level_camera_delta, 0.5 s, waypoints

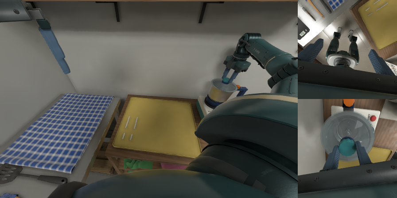R 469 341 563, 0 100 2, 25 2 -97, 38. L -211 92 161, 0 100 0, 82 0 57, 110. Base. Head -35 42. Camera 1428, 0 67 75, 100 0 0

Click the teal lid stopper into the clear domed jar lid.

R499520501498499500490 L502500503500500500500 B500500500
